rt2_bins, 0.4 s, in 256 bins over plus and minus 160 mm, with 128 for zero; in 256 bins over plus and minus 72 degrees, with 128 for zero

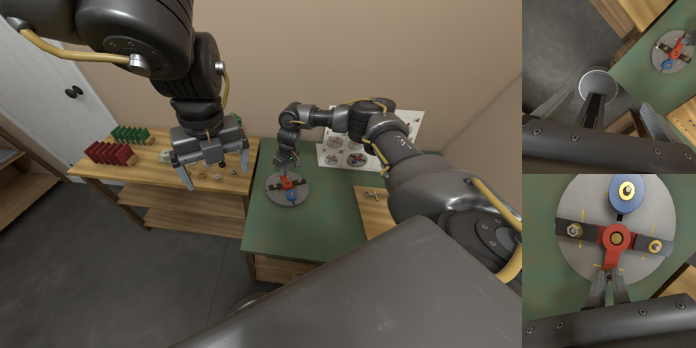R 574 -346 65, 0 0 -100, -25 97 0, 12. L 384 -45 389, 0 0 -100, 0 -100 0, 110. Base. Camera 122 -31 675, 60 -26 -76, -40 -92 0

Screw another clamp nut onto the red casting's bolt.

0 128 128 128 128 128 129 193 128 128 128 128 128 128 0 128 128 128
